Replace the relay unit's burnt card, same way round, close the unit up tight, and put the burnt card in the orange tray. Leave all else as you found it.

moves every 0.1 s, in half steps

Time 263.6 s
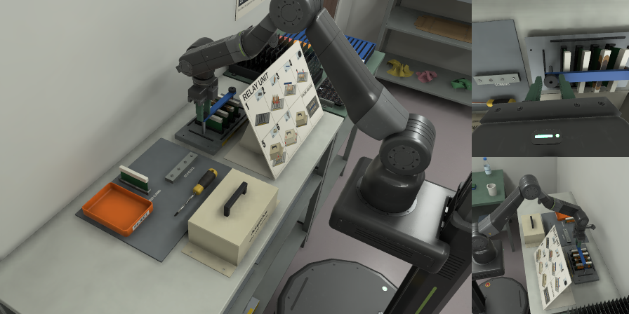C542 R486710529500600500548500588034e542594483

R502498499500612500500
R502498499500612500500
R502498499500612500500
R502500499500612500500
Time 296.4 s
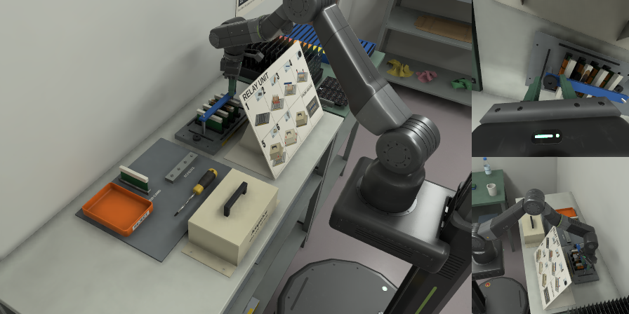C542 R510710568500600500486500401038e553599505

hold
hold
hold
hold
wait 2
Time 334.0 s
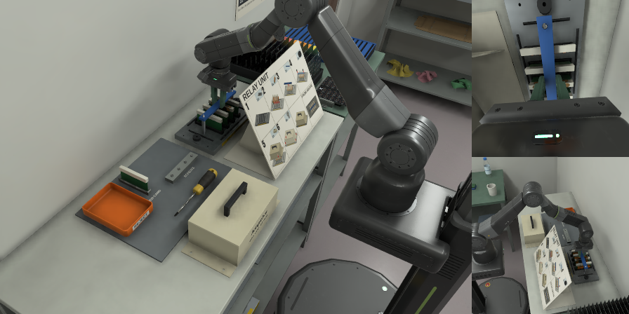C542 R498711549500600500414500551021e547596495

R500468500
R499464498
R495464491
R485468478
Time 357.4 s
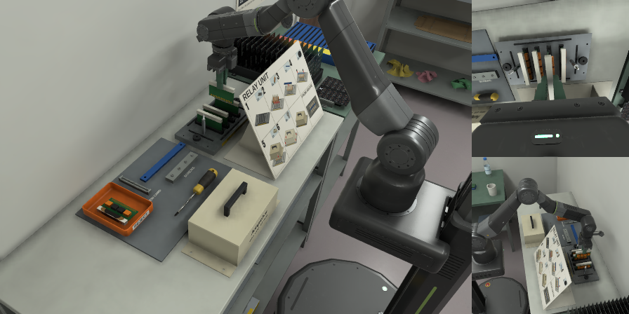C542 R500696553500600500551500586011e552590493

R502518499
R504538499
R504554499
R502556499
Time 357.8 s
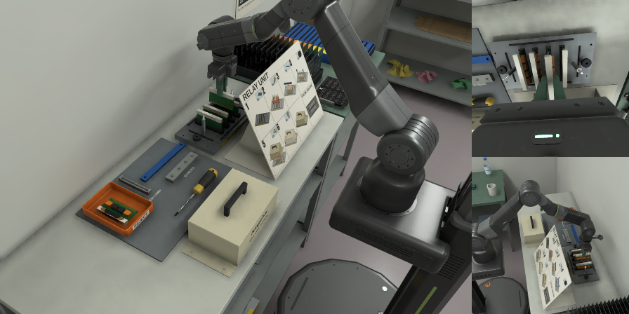C542 R500705553500600500551500586011e550593495

R501546497
R501530497
R503520497
R502516499
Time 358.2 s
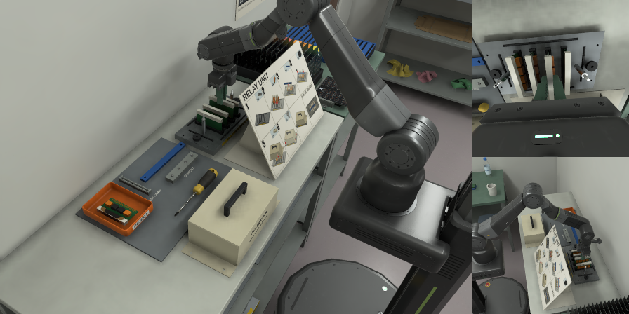C542 R500712553500600500551500586011e548596497

R500514500
R502512499
R501508497
R501504497
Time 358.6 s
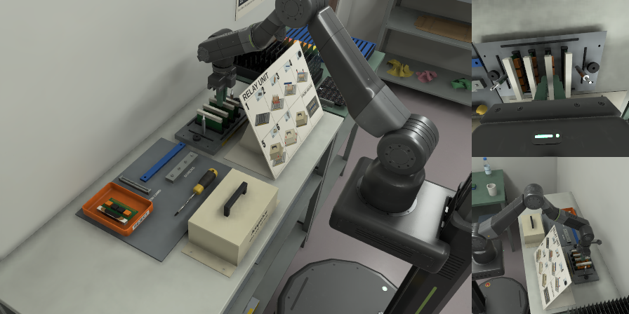C542 R500714553500600500551500586011e547598498

hold
hold
R502508499
R502514499
R502518499
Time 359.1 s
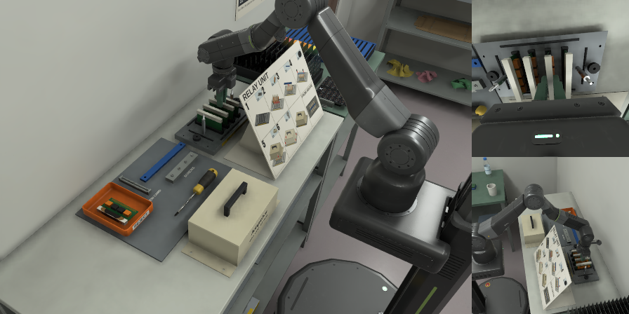C542 R500714553500600500551500586011e547598498

R501522497
hold
R502514499
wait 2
R502510499
R502504499
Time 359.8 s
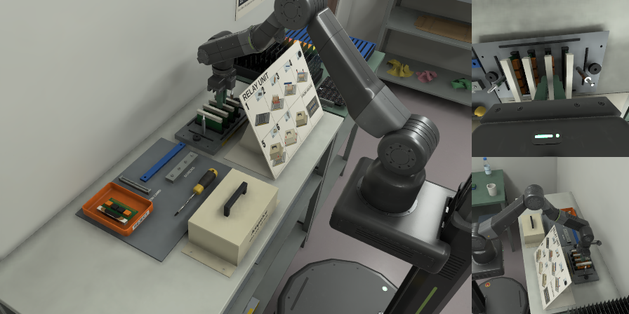C542 R500715553500600500551500586011e546599498

R502498499
R502494499
hold
hold
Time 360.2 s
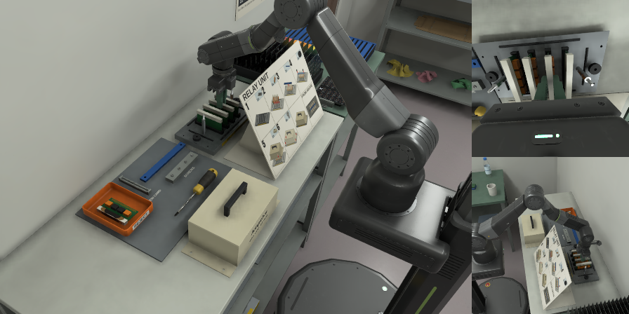C542 R500715553500600500551500586011e547599498

R502494499500500500510
hold
hold
hold
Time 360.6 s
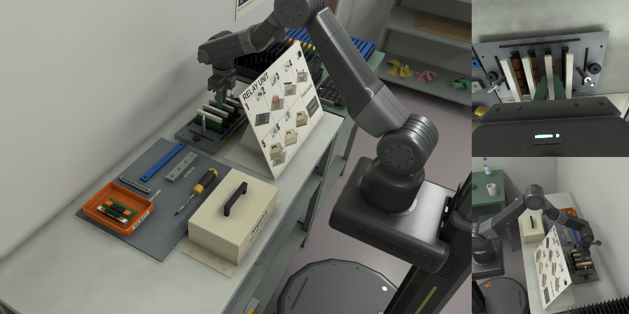C542 R500715553500600500551501586021e547599498

hold
hold
hold
R501500497
hold
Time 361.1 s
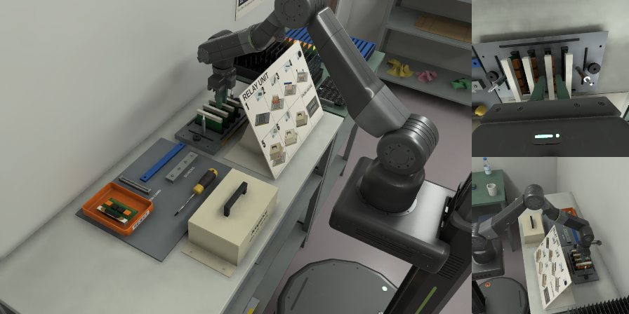C542 R500715553500600500551500586021e547598498

hold
R501476497
R498452494500496500500
R485440476500484500500
R466446455500468500504
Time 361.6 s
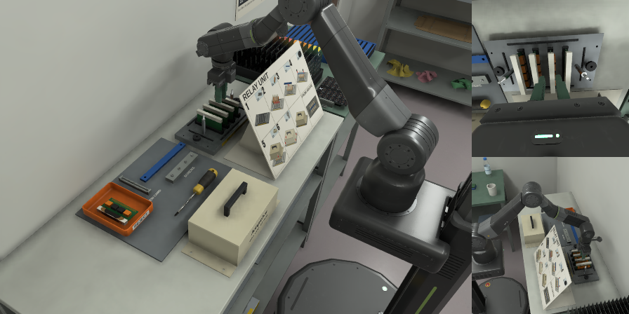C542 R499707551500600500547500589021e549594495

R450468433500454500500
R441488421500444500507
R439500414500440500500
R437500415500438500500
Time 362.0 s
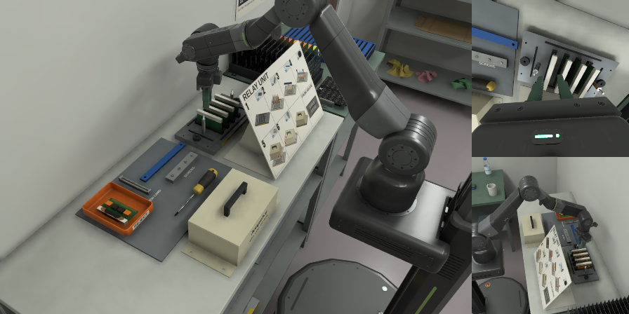C542 R487703535500600500509500600028e544592485

R437504417500438500500
R440514418500438500505
R443526421498438501500
R442536423499440503500
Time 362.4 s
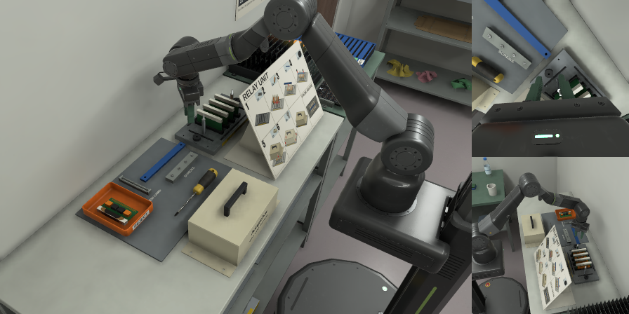C542 R473706518501600500463500593033e537596476

R445546425501440502500
R445548426500440500504
R449546431498442501500
R456542439498448501500
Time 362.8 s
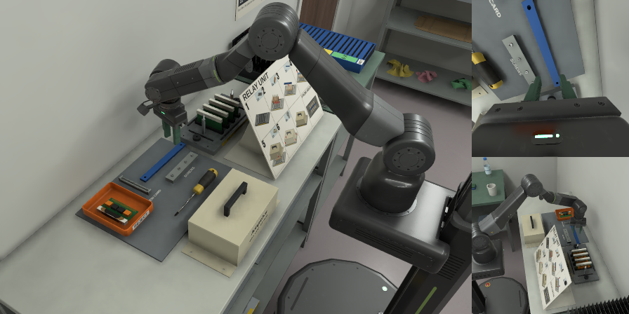C542 R461716502501600500427500568037e528604468

R468532454501462502500
R478520470501476502500
R491506486499488503500
R499500496
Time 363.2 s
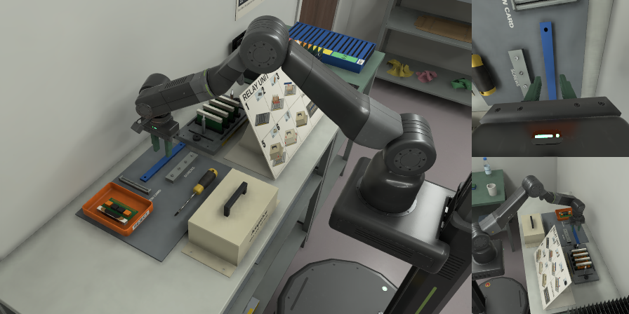C542 R455721495500600500414500551037e525609464

R503498501500500500500
hold
hold
hold
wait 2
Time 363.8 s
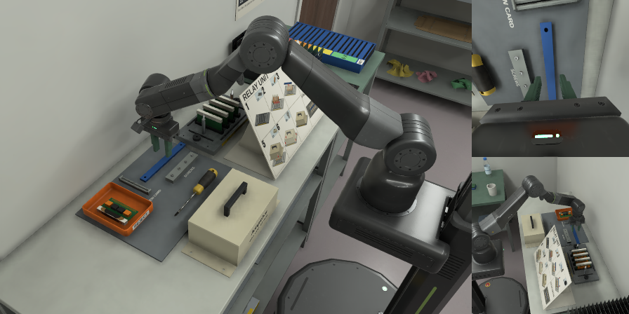C542 R455721495500600500414500551037e524609464

R505498502
hold
hold
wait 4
R500512500
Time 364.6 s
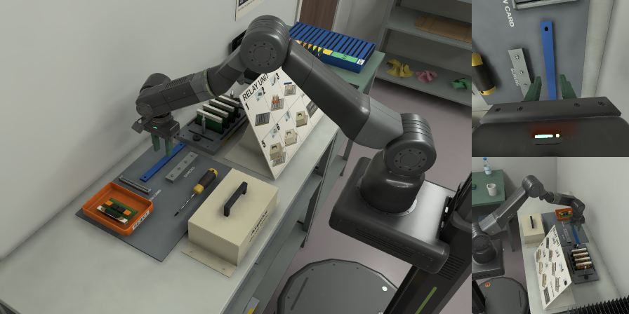C542 R456721495500600500414500551037e525609464

R500526500
R503536501
R503536501
R503530501
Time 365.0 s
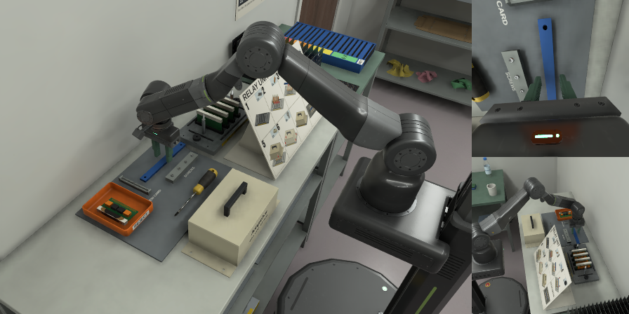C542 R456728495500600500414500551037e522613465

R502520499
R502508499
hold
hold
R503498501500500500463
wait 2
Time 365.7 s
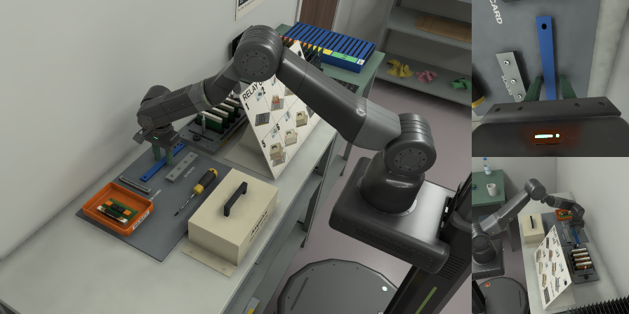C542 R455731495500600500414500551037e521615465

hold
hold
hold
hold
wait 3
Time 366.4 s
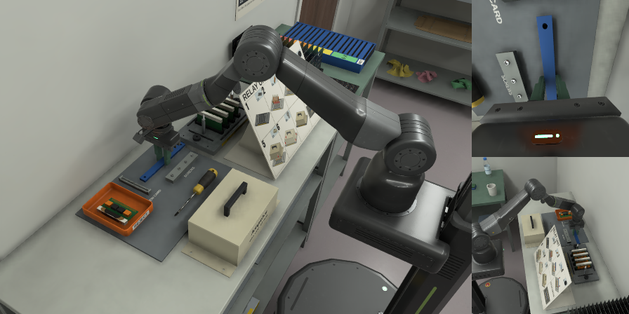C542 R456731495500600500414500551021e521615465

R502474499
R504448500
R512422510
R522410526
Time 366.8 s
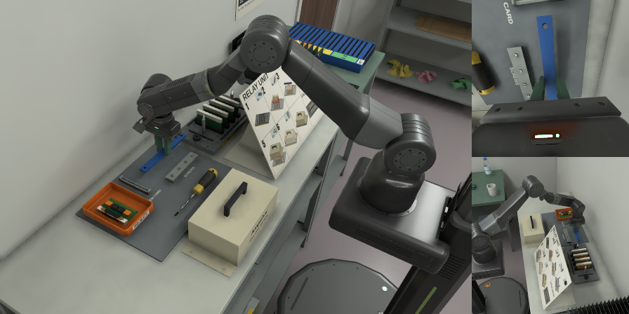C542 R456722496500600500414500551021e525609465

R532408541
R543418552
R552438566
R559458574
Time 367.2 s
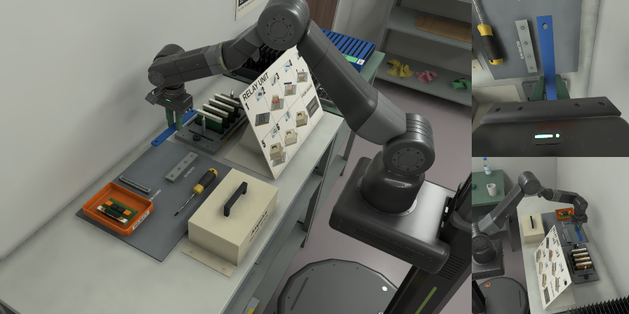C542 R466704509500600500414500551021e534597470

R566480580
R566492582500500500500
R567498584
R567498584
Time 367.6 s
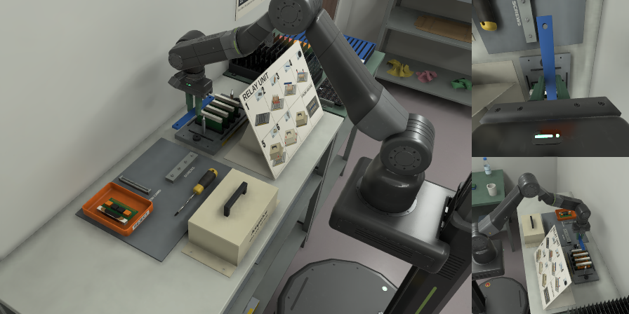C542 R480703527500600500414500551021e541593479

R569498583
R568498581
R562498577
R557500568
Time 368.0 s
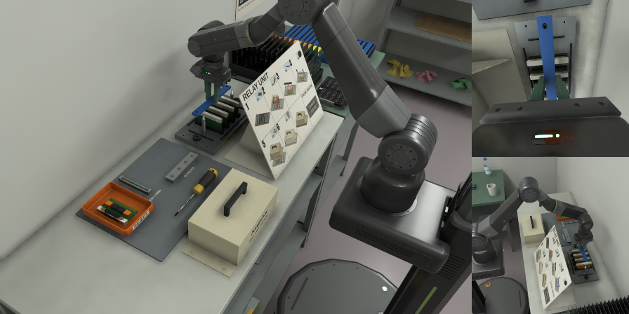C542 R494703544500600500414500551021e547592489

R539506548
R521512522
R507510506
hold
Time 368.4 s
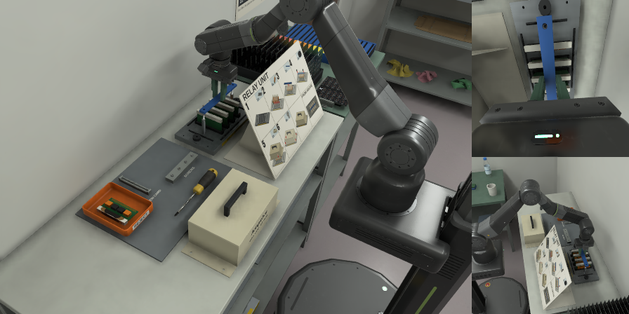C542 R498705549500600500414500551021e549593493

hold
R501498497
hold
hold
R501498497
R500498496
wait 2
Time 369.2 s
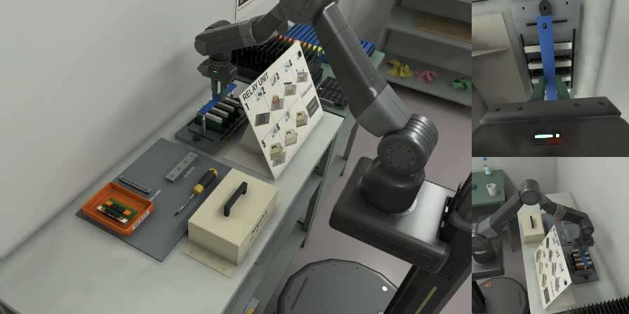C542 R498705549500600500414500551021e549593493

hold
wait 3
R499504498
R499510498
R499512498
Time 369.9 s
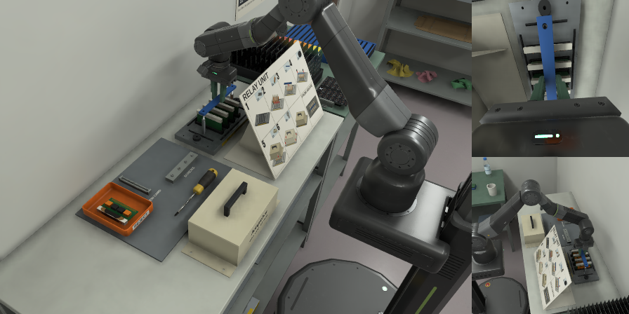C542 R498707549500600500414500551021e548594493

R500510500
R502508499
R501508497
hold
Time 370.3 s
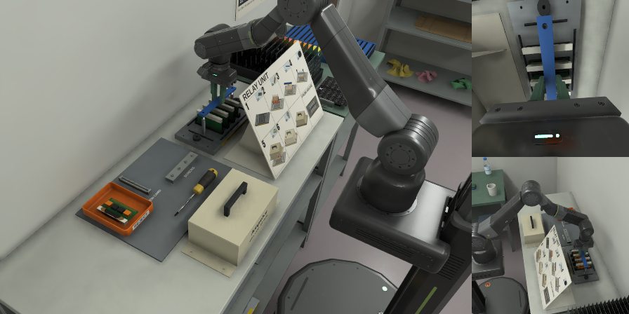C542 R497708549500600500414500551021e548594494

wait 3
R499502498
hold
R501502497
hold
hold
R503502497
hold
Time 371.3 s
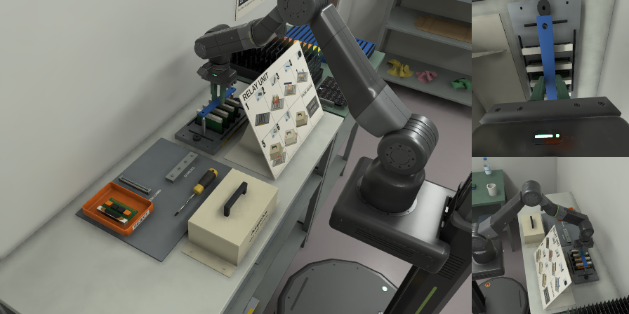C542 R497708549499600499414500551021e548595494

R504502499
R504502500
hold
R504502500
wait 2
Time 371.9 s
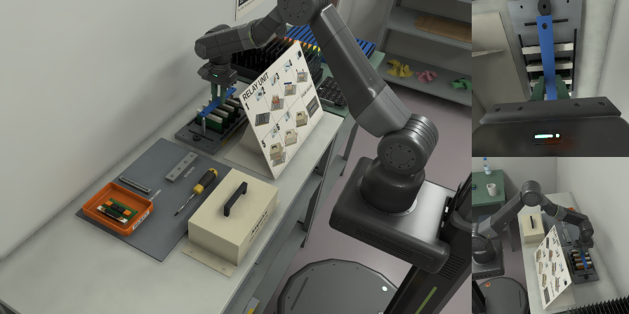C542 R498709549500600500414500551021e548595494

hold
R500498500
R498498501
hold
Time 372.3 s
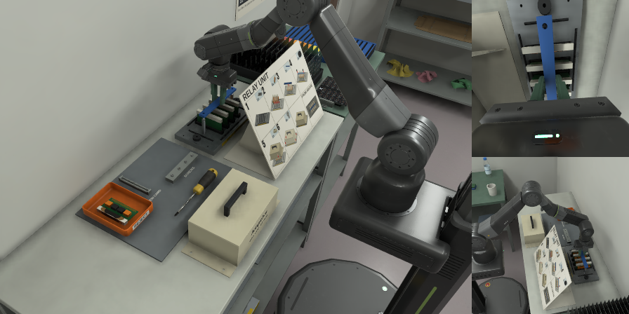C542 R498709549501600500414501551021e547595494

hold
R498506501
R498514501
R498516501
R498512501501500502515
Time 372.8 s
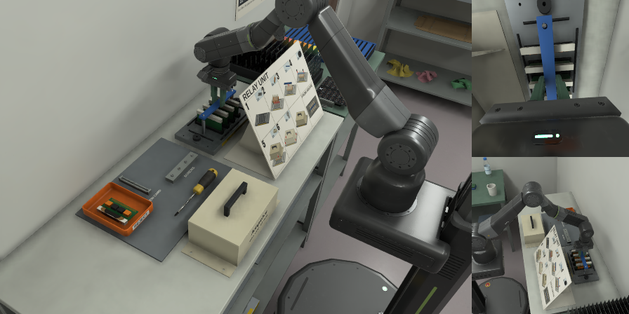C542 R498711549501600500414501551021e546596495

R498506501
R498502501
hold
hold
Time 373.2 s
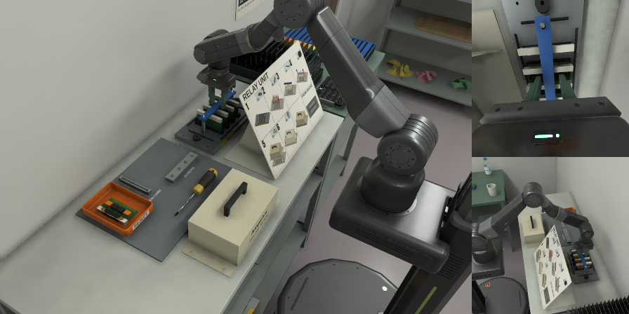C542 R497713549500600500414500551036e546597495

hold
hold
R500478496
R497458491
R485450469
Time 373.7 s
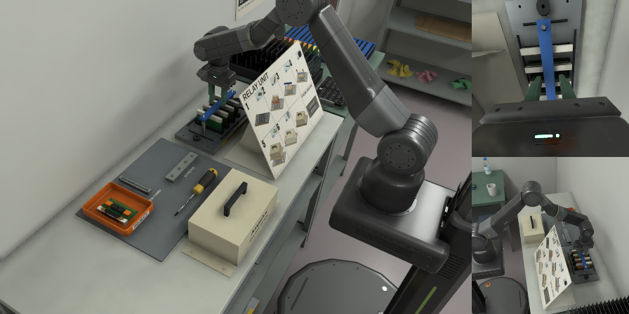C542 R497708549500600500414500551036e547594494

R469460443500500500503
R456476422
R451494414500500500504
R450504412
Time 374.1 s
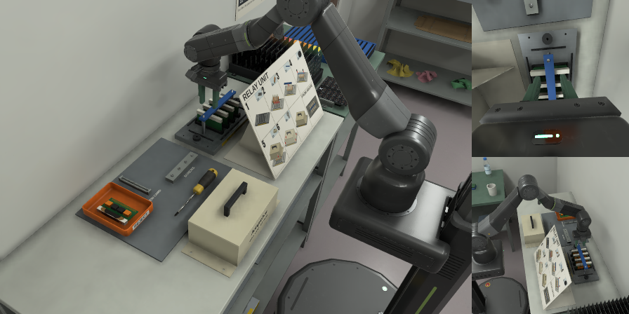C542 R490703536500600500414500551040e545591484

R453512419
R467532440
R483550466
R495550487
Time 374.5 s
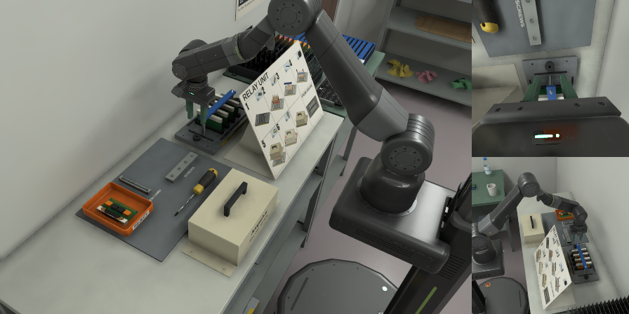C542 R481710521500600500414500551040e540594478

R500536496
R502518499
hold
hold
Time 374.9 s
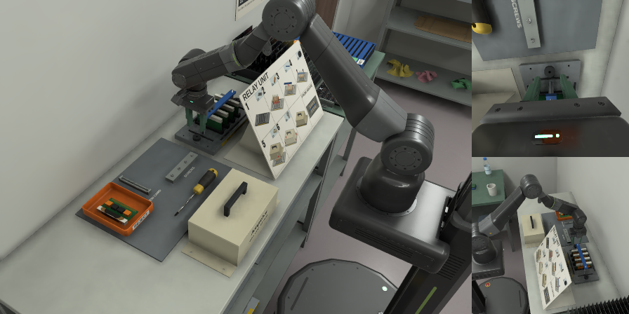C542 R480715520500600500414500551040e538596479

R502498499
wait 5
R501514497
R500532496
R501546497
